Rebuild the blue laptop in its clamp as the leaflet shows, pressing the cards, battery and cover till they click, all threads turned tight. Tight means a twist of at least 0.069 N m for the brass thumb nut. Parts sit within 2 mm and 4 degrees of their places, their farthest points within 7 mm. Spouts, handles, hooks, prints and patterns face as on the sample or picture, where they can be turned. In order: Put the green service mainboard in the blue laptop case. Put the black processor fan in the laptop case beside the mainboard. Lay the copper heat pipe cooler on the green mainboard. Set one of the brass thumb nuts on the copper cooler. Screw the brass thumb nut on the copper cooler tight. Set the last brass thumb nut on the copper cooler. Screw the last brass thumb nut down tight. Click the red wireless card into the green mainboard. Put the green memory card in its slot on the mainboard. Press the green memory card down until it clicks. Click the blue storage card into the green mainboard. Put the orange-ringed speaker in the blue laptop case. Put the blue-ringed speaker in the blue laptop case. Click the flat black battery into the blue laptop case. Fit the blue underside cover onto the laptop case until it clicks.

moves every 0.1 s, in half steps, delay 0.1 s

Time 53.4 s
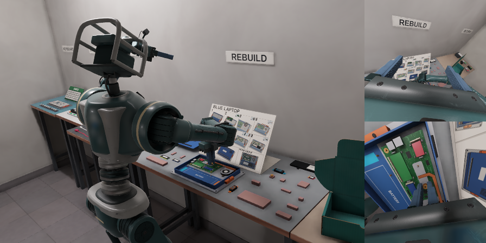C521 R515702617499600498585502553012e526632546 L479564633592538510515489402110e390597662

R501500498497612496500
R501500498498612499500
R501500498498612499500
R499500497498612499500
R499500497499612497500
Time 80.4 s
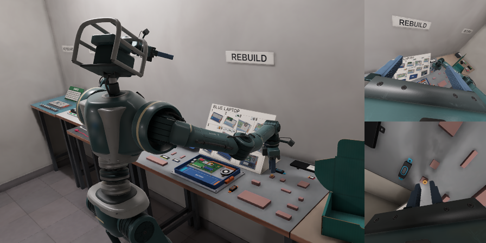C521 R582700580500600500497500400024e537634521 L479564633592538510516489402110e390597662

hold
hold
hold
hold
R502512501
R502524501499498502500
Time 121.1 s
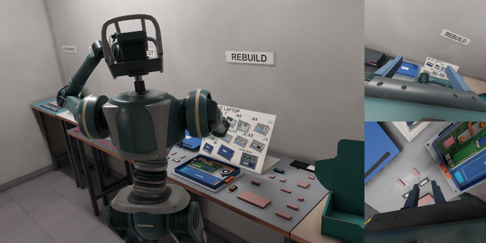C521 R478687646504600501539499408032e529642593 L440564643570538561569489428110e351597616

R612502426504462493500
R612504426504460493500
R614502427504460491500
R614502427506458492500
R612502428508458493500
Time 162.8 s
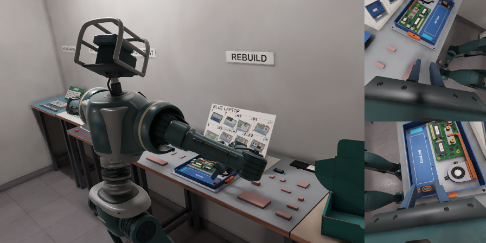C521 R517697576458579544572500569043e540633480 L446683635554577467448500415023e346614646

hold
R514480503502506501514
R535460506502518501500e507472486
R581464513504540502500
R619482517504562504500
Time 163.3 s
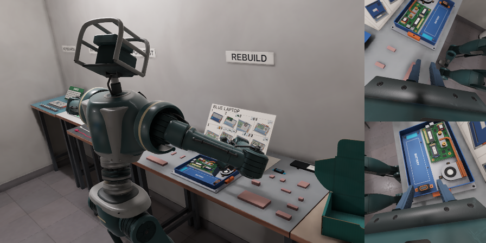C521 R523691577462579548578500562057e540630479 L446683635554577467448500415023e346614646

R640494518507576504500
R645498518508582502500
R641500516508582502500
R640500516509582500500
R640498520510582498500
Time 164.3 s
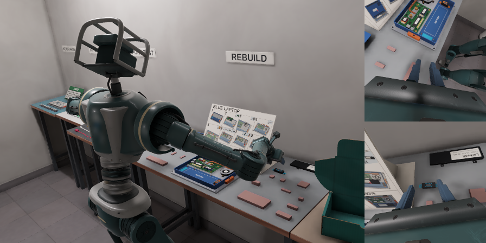C521 R593693590548569554575500433057e539638490 L446683635554577467448500415023e346614646

R507538504501512498500
R501514503
R499502502
hold
hold
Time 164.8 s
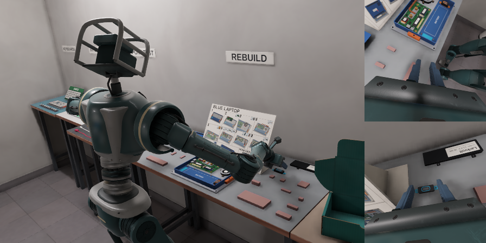C521 R595699591553568550569500427057e537644497 L446683635554577467448500415023e346614646

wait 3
R502512505498504499500
R502524510498506499500
R500526509498506499500e495508520 L500500500
R501518503
R502512501
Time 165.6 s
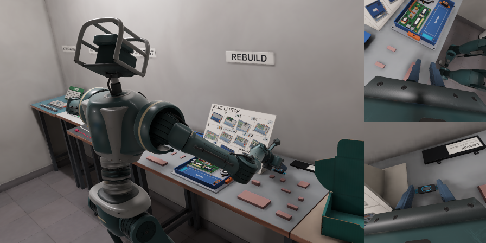C521 R595703592555569548566499425057e536646500 L446683635554577467448500415023e346614646

R501508498
R500504500
hold
hold
hold
R500500500500500500482
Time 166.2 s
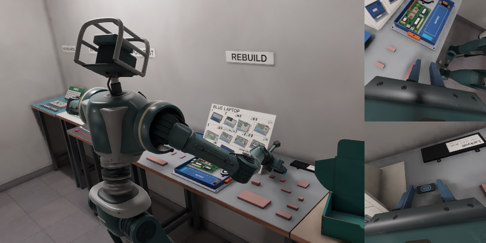C521 R595705592555569547566498425057e535646501 L446683635554577467448500415023e346614646

hold
hold
hold
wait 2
R499474502500494500490
R496446500500486500500
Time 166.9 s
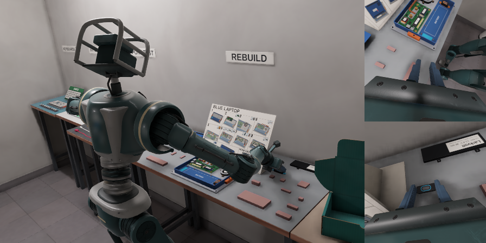C521 R595705592555569547566498425047e535646501 L446683635554577467448500415023e346614646

R481416488500470500500
R460410473500452500500
R430436452500440500500
R404472437500434500500
R386494446502434501500
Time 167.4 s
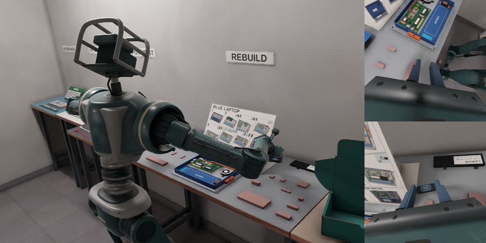C521 R587687587538569562586498450047e541633485 L446683635554577467448500415023e346614646

R380500467502434501500
R376500503499434502500
R378500531499434502500
R377500546500432500500
R375500550500432500500
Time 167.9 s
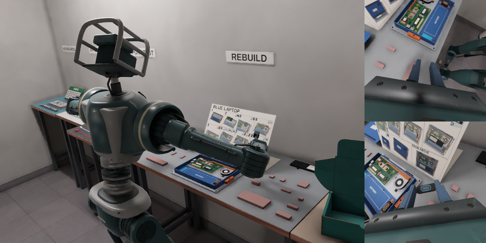C521 R556686583496569572600499507047e540627474 L446683635554577467448500415023e346614646

R375500550500434500500
R376500548500438500500e508524573
R379500547501446498500
R380500548501458498500
R382500549500476500500
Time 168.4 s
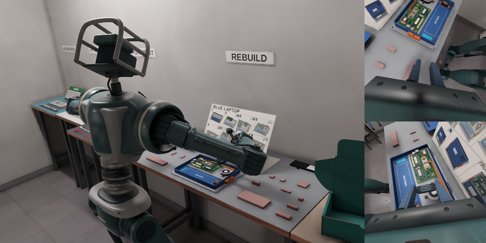C521 R523686597457569558580499560047e542634491 L446683635554577467448500415023e346614646

R383500551
R387498553
R387500553
R392514551
R401530547
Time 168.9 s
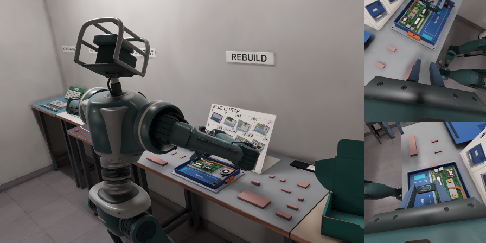C521 R492686611451569553573499569047e539639510 L446683635554577467448500415023e346614646

R434546530
R471552513
R495536502
hold
hold
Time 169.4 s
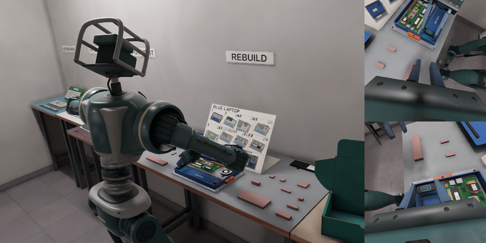C521 R477697618451569554573499568047e532647520 L446683635554577467448500415023e346614646

hold
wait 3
R501512503
R502524505502500501500
R500524504
R501516503
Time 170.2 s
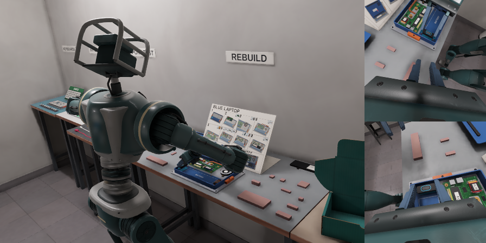C521 R478699618451568554573499568047e532648520 L446683635554577467448500415023e346614646

R500512500
R501510498
R501514498499500497500
R502520496497500496500
R502518496
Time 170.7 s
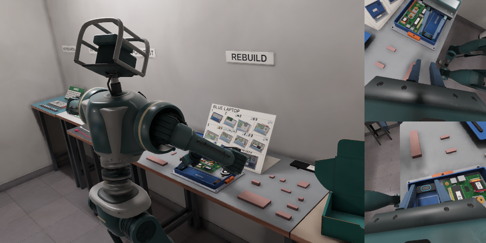C521 R478702618451568554573499568047e531649520 L446683635554577467448500415023e346614646

R502514496
R501510498
R500504500499500497500
R502504501501500498500
hold
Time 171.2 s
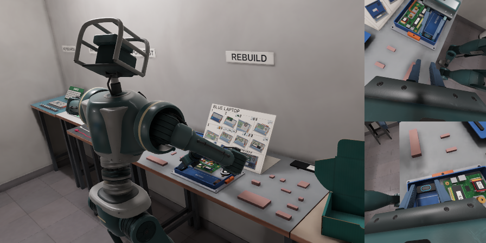C521 R478702618451569554573499568047e530649520 L446683635554577467448500415023e346614646

hold
R500500500500500500500
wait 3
R500500500500500500510
R500500500500500500505
hold
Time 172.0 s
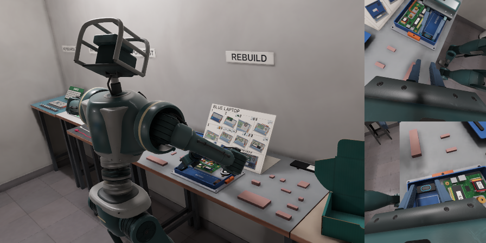C521 R478702618450568554573499568053e530649520 L446683635554577467448500415023e346614646

hold
hold
R500496500
R500490500
R502466501
R501440498
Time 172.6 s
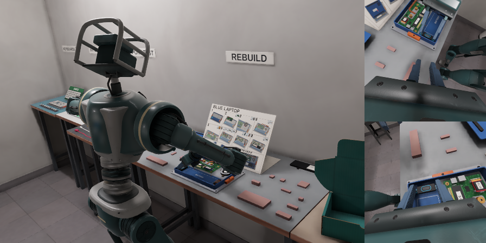C521 R478701618450568554573499568052e531649520 L446683635554577467448500415023e346614646

R500448500
R500478500
hold
hold
hold
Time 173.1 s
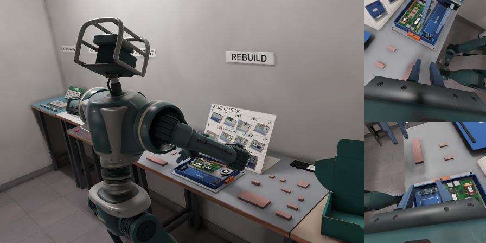C521 R478692618451568554573499568052e533646520 L446683635554577467448500415023e346614646

B500498504
B500493513
B501487525
B502481537
B503475547
B503471555
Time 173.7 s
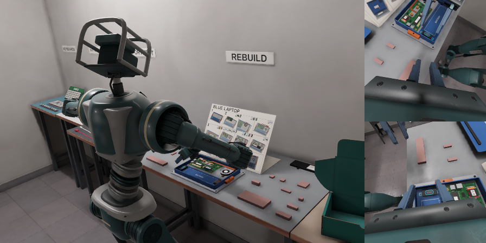C521 R476693619447568550568499573052e538646524 L443683633556577470454500411023e343614637

B504468561
B504466566
B504464569
B504464569
B504464568
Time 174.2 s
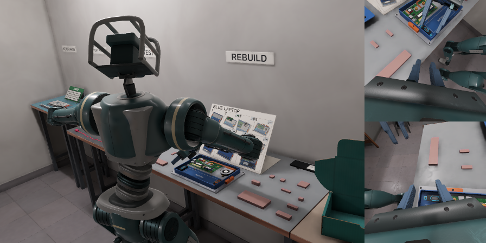C521 R469693618437568537550499587052e551646540 L434683625561577484475500403023e335614606

B504466566
B504469561
B504472553
B503477544
B502482534
